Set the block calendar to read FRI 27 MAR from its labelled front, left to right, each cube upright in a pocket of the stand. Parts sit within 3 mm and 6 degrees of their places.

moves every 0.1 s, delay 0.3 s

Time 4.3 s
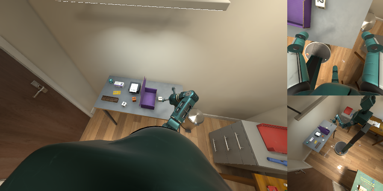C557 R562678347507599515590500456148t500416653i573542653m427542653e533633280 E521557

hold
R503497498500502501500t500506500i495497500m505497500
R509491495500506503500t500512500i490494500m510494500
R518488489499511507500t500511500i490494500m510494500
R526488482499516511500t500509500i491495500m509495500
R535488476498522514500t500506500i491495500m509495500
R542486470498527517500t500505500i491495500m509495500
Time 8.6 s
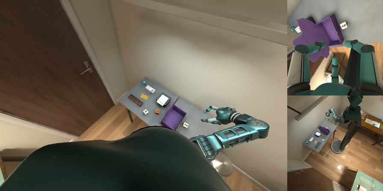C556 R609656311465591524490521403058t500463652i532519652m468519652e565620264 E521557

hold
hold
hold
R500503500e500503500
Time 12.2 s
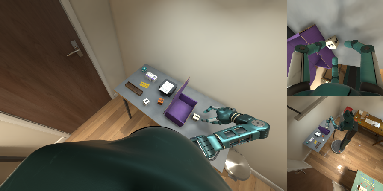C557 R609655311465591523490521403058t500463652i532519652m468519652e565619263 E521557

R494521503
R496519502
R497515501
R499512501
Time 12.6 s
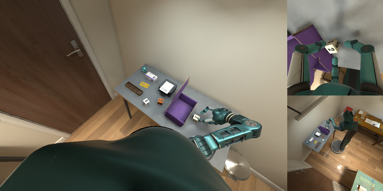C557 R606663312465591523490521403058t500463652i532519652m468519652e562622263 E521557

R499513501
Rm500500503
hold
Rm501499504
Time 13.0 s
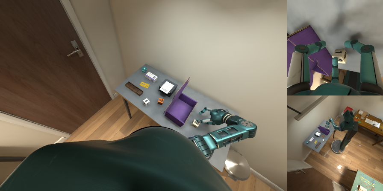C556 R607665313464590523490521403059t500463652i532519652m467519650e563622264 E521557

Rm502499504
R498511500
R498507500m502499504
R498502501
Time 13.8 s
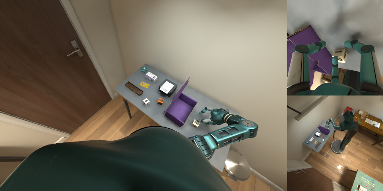C557 R606663313463590522490520403058t500463652i532519652m468518655e562622264 E521557

R494497477501504499500
R494498475501504499500
R494499480500503499500
R496500487500502499500
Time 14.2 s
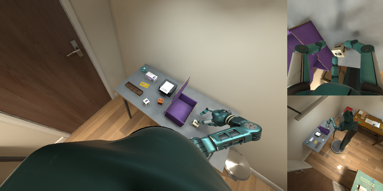C557 R604660307466591525488522403057t500463652i532519652m468518653e559626260 E521557

R498501493
hold
R500501499
hold
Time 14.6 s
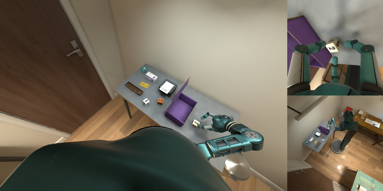C557 R602660300468591526485522404058t500463652i532519652m468518653e556629256 E521557

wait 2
R500501500499501501500
R500504500499501502500
R500509500
R499514500
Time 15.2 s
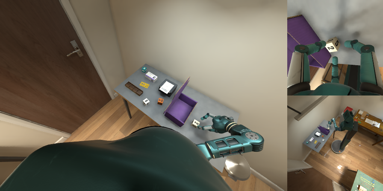C557 R602660300468591526485522404058t500463652i532519652m468518653e556629256 E521557

R498515501
R498514501
R499510501
R500506500
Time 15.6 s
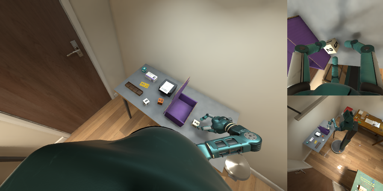C557 R602664300466591525484521404058t500463652i532519652m468518653e555629256 E521557

R500502500
hold
hold
Rt500505500i496498500m506497499
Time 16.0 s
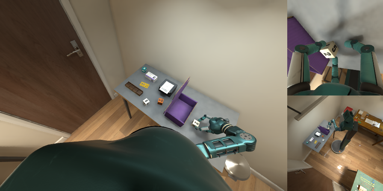C557 R602668300466591525484521404058t500463652i532519652m468518653e554630256 E521557

Rt500511500i491495500m511494499
Rt500512500i490494500m511494499
Rt500507500i490494500m503498500
Rt500504498i498499499m505497498
Rt500509496i493496496m514492494
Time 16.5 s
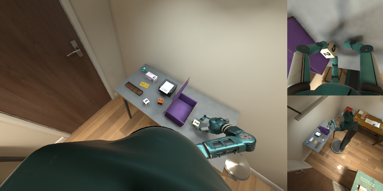C557 R602668300467591525484521404046t500469653i527516652m473515653e554630256 E521557

Rt500515493i487492492m522487489
Rt500516493i486492492m522487489
R500498500t500518493i490494495m523487489
R500494500
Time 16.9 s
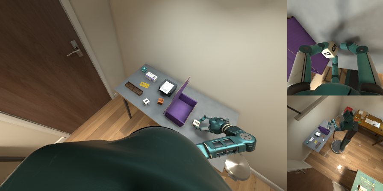C557 R602668300467591525484521404038t500471652i519511650m474515653e554630256 E521557

R500489501i499499501
R500486501i500500501
R503479505499499499500
R508470514498497497500
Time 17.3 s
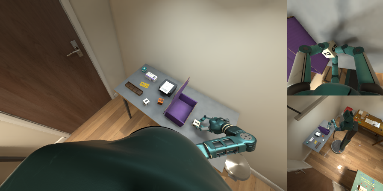C557 R602666300467591525484521404028t500471652i507504644m474515652e554630256 E521557

R513458525498495494500
R516446534497494491500
R515439540497494489500
R509436543498494488500
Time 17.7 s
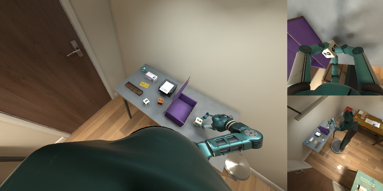C557 R604656304469592523487520403028t500471652i507504645m474515652e560625260 E521557

R502437544499493488500
R497438545499493488500
R491440547499493488500
R484442548499494488500
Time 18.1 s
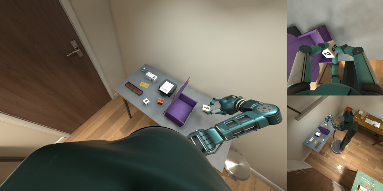C557 R609631321482597517499517402028t500471652i507504645m474515652e568611274 E521557

R477444548500494488500
R471447548501493488500
R464451547501493489500
R459455547501493489500
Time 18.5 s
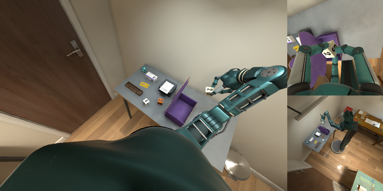C557 R605606341498599515511515402028t500471652i507504645m474515652e569596291 E521557

R453461546502492489500m523488490
R448467546502492489500m523488490
R443474544502492490500m523488490
R439481542502491490500t500517494m524488490
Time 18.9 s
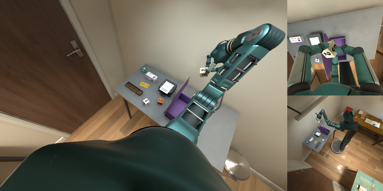C557 R590586361513598516524513404028t500471652i507504645m474515652e560585309 E521557

R436491540501491490500m524488490
R434500538501490490500m524488489
R432510534501490490500m524488489
R432520530500489489500m524488489
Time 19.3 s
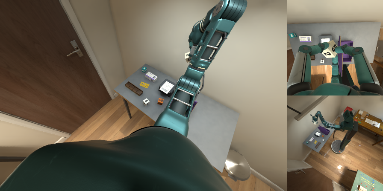C557 R566576379525594521538511408028t500471652i507504645m474515653e541580322 E521557

R433528526500489488500m524488489
R435535522500489487500m524488489
R438541517500488486500m524488489
R441547512500487485500m524488489
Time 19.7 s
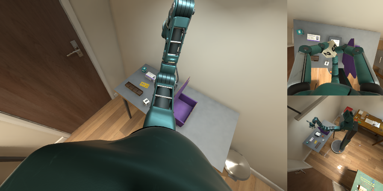C557 R538581393536590526552503415028t500471652i507504645m475515653e517586327 E521557

R444552506500487485500m524488489
R446556502501487484500m524488489
R449559497502486483500m524489489
R452561492502485482500m524489489
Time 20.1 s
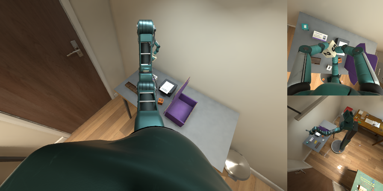C557 R512599400549581533566491425028t500471652i507504645m475515653e498601321 E521557

R457562486503483481500m524489489
R460564481504482481500m524489489
R465559479504483483500m524489489
R472550480504485486500m524489489
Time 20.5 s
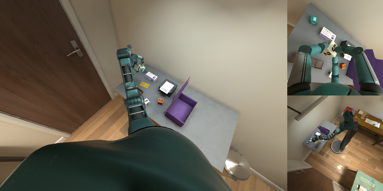C557 R492624399560566546575474440028t500471652i507504645m475515653e486618306 E521557

R479538483504488489500m524489489
R485528487503491493500m524489489
R490517492502494496500m524489489
R494510496501496498500m524489489
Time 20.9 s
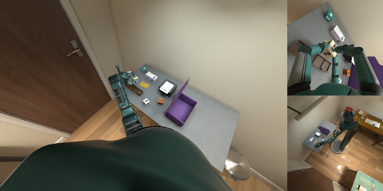C557 R478646391561548563579458456028t500471652i507504645m475515653e485631289 E521557

R497505498m524489489
Rm524489489
R499500500m524489489
Rm524489489
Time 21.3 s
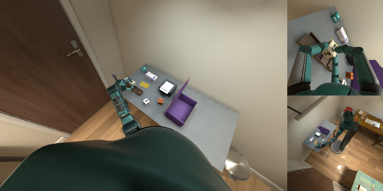C557 R474653388558543569580455461028t500471652i507504645m475515653e486634284 E521557

Rm524489489
Rm524489489
Rm524489489
Rm524489489
Rm524489489
R499501499502500500500m524489489
R497503497504500501500m524489489
R496507496504500501500m524489489
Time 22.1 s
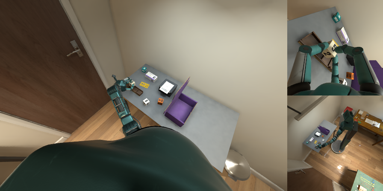C557 R473653388558543569580455461028t500471652i507504645m475515653e485634284 E521557

R498510498m524489489
R500512500m524489489
R501511501m524489489
R501509501m524489489
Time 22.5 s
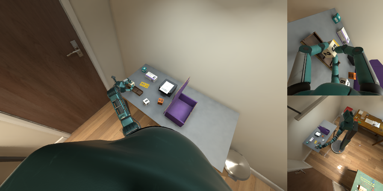C557 R472656387557540571581458459028t500471652i507504645m475515653e486635282 E521557

R501506500m524489489
R500504500m524489489
Rm524489489
R500501500m524489489
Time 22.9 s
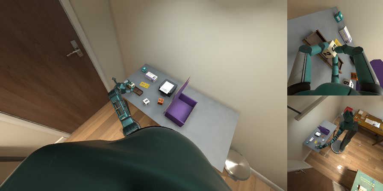C557 R472660387557540571581458459028t500471652i507504645m475515653e486635282 E521557

Rm524489489
Rm524489489
Rm524489489
Rm524489489
Rt500509497m513494495
Rt500499500m501500500
Ri501501500m499500500
Rt500499500i502501500m499501500
Rt500499500i503502501m499501500
Rt500498500m498501500
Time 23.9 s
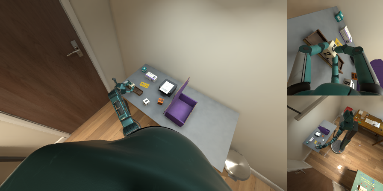C557 R472660387557540571581458459030t500469653i507504645m473515653e486635282 E521557

Rt500491499i515509504m493504499
Rt500490500i520512506m491505499
Rt500494500i519511506m495503500
Rt500499500i513507503m499501500
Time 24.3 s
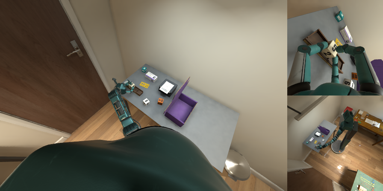C557 R472660387557540571581458459039t500466653i512507646m470517653e486635282 E521557

Ri507504502
Rt500501500
hold
hold
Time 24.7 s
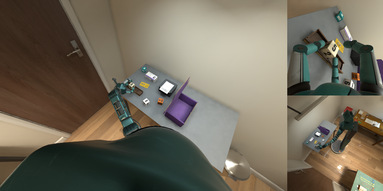C557 R472660387557540571581458459061t500460652i532518652m465520653e486635282 E521557

R500495500
R500489500
R500484500
R500483498
R500488486497498500500
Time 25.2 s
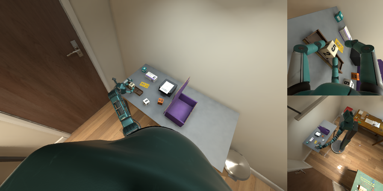C557 R472658387557540571581458459062t500461652i533519653m466520653e486635282 E521557

R500495471493495499500
R501502455490490499500
R501505444489487500500
R502504439488485500500
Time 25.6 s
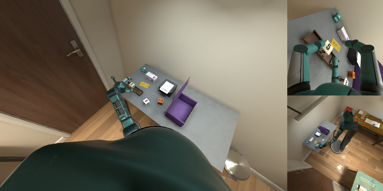C557 R472653381555544571582455464062t500461652i533519653m466520653e487637278 E521557

R503502438487483500500
R504501438487482501500
R505501440488482501500
R504501448490484501500
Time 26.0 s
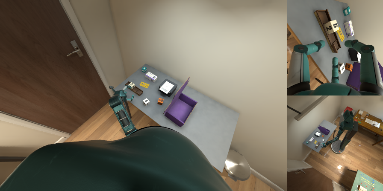C557 R472655357539556573587452491062t500461652i533519653m466520653e496643263 E521557

R503501457492487501500
R502500468494491500500
R501499478496493500500
R500499487497496500500
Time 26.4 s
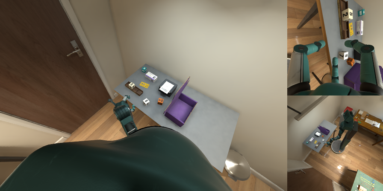C557 R473655335520566572587454518062t500461652i533519653m466520653e504645249 E521557

R501500493498498500500
hold
hold
R500500500
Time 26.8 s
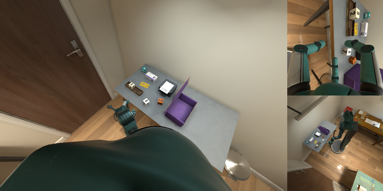C557 R473655328515569570585455527062t500461652i533519653m466520653e507645246 E521557

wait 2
B500500504
B500500511
B500500521
B500500529
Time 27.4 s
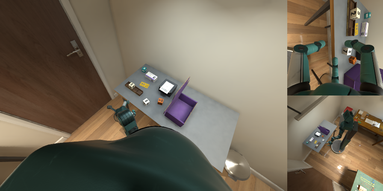C557 R474655328515570570585455527062t500461652i533519653m466520653e507645246 E521557

B500500537
B500500544
R499500500 B500500551
B500500557
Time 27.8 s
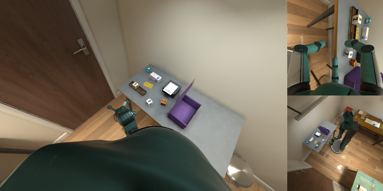C557 R474655328515570570585455527062t500461652i533519653m466520653e507645246 E521557

B500500564
B499500569
B499500574
R500500499 B499500578
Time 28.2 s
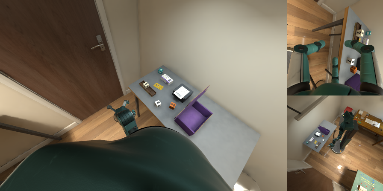C557 R473655328515570570585455527062t500461652i533519653m466520653e507645246 E521557

B499500582
R500500500500499500500 B499500583
B500500585
B500500586
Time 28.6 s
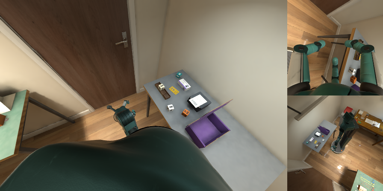C557 R473655328515570570585455527062t500461652i533519653m466520653e507645246 E521557

R500500500 B499500586
B499500585
B499500583
B499501580
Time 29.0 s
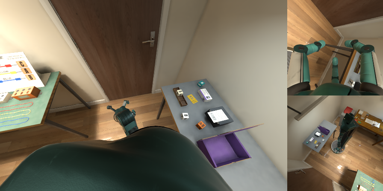C557 R473655328514570570585455527062t500461652i533519653m466520653e507645245 E521557

B499501576
B499501573
B499501568
B499501562
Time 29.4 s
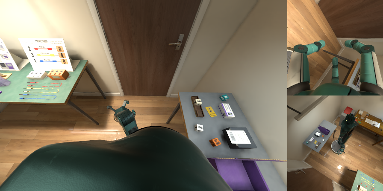C557 R473655328514570570585455527062t500461652i533519653m466520653e507645246 E521557

B499501555
B499501548
B499501542
R501500500 B500501534
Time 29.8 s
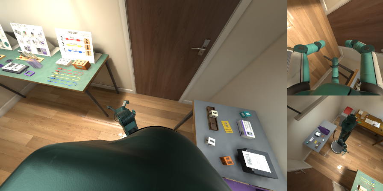C557 R473655328514570570585455527062t500461652i533519653m466520653e507645245 E521557

B500501526
R501500500500501500500 B499501517
B499501508
B502501503
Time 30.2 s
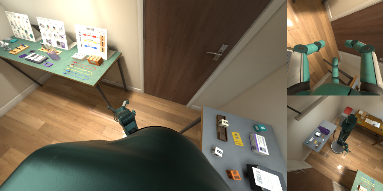C557 R473655328514570570585455527062t500461652i533519653m466520653e507645245 E521557

B508501500
B516501498
B525501495
R501501503 B533500491
